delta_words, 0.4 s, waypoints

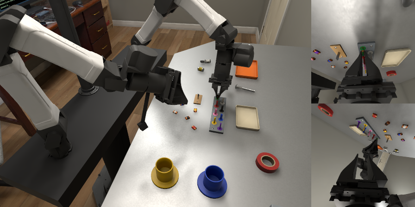R 57 436 500, 84 43 32, -47 29 83, 28. L 226 557 665, -9 95 -31, 96 0 -29, 7. Camera 1389, -4 66 75, 100 6 0

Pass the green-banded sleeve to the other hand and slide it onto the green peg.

R right 0 tipaway 0 L down 1 tipaway 0 open 15
